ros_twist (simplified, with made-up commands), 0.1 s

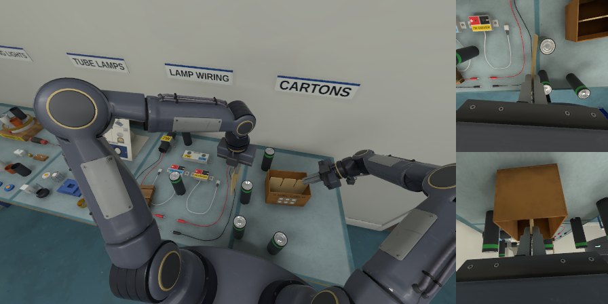R 520 -200 130, -11 70 -70, -99 -15 0, 2. L 397 84 286, 0 1 -100, -11 -99 -1, 2. Base. Camera 48 19 800, 62 16 -76, 25 -97 0

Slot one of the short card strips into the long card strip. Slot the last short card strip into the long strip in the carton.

right_twist: {linear: {x: 0.000, y: 0.000, z: 0.000}, angular: {x: 0.00, y: 0.00, z: 0.00}}
right_gripper: {position: 0.003}
left_twist: {linear: {x: 0.101, y: -0.210, z: -0.002}, angular: {x: 0.00, y: 0.00, z: 0.00}}
left_gripper: {position: 0.003}
cmd_vel: {linear: {x: 0.000, y: 0.000}, angular: {z: 0.00}}
